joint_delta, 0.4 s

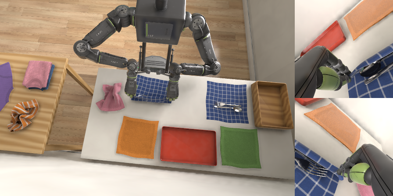R joints 87 43 -108 129 29 -79 99, 442 -124 54, 13 0 -99, 99 1 13, 0, tips 12 53 122, 21 50 125, 3 54 127, -12 47 122, -28 49 109. L joints 40 35 -56 129 14 -96 63, 443 114 57, 15 1 -99, -99 0 -15, 0, tips 15 -40 125, 22 -50 126, 5 -48 126, -13 -47 122, -28 -49 109. Torso joints 371. Base. Camera 784 3 1125, -29 -3 -96, -10 99 0

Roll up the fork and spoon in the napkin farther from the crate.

R467500481545418452541501t507527485i498482491m502489494r500501500l500501500 L461517475544433505525501t504465482i497520491m500509495r500499500l500500500 B500500500
